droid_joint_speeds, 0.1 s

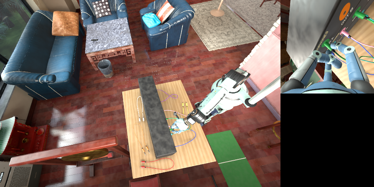R joints -25 41 65 -33 38 -130, 718 244 230, 61 -5 -79, -78 8 -62, 26, tips 0 28 101, 14 12 148, -12 12 148. Torso joints 304. Base. Camera 941 456 1254, -6 -51 -86, -96 27 -9

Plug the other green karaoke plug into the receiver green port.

[0.00, 0.00, 0.00, 0.00, 0.00, 0.00, 0.84, 0.000, 0.000, 0.000, -0.039, 0.008, -0.011, 0.036, 0.009, -0.011, 0.000, 0.000, 0.000, 0.00]
